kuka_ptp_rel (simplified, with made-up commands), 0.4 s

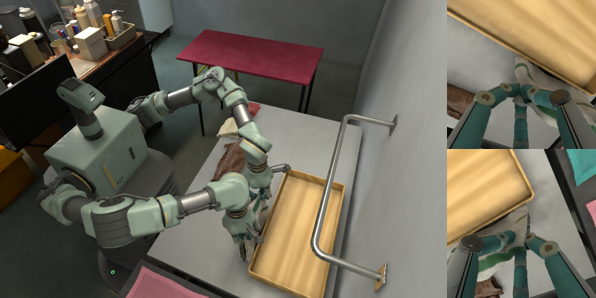R joints 120 11 -120 74 -86 89 -4, 587 -65 930, 11 0 -99, -86 -51 -10, 4, tips 0 -18 145, 3 -2 147, -8 3 146. L joints 122 16 -122 77 -86 88 -6, 587 102 931, 11 0 -99, 86 -50 10, 4, tips 0 8 146, 7 -6 147, -10 -7 146. Torso joints 209. Base. Camera 735 -446 1769, -31 61 -73, 91 41 -4

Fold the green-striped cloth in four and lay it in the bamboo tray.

R: PTP_REL {A1 -2.77, A2 -2.52, A3 -0.48, A4 -7.28, A5 -1.27, A6 -1.59, A7 -2.79}
R: GRIP(7.0)
L: PTP_REL {A1 -2.73, A2 -1.97, A3 -0.37, A4 -6.92, A5 -1.02, A6 -1.42, A7 -3.13}
L: GRIP(0.0)
